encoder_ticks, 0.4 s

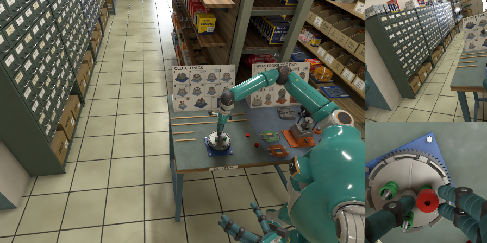R joints 109 58 -103 87 108 -72 129, 527 -214 105, 2 -2 -100, 12 -99 2, 26, tips 0 -22 145, 12 21 147, -12 20 147. L joints -6 52 53 137 -76 53 -124, 361 335 337, 81 -58 -7, -56 -75 -36, 126, tips 0 75 145, 12 -74 147, -12 -74 147. Torso joints 477. Base. Camera 445 679 1011, 23 -68 -70, -93 -36 4
3289,2712,878,3041,3280,1231,3511,26,0,-22,145,12,21,147,-12,20,147,1976,2638,2652,3611,1178,2653,637,126,0,75,145,12,-74,147,-12,-74,147,477,0,0,2048

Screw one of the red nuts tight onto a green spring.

3299,2816,911,3152,3266,1197,3296,0,0,-8,142,12,9,144,-12,9,144,1976,2638,2652,3611,1178,2653,638,126,0,75,145,12,-74,147,-12,-74,147,477,0,0,2048
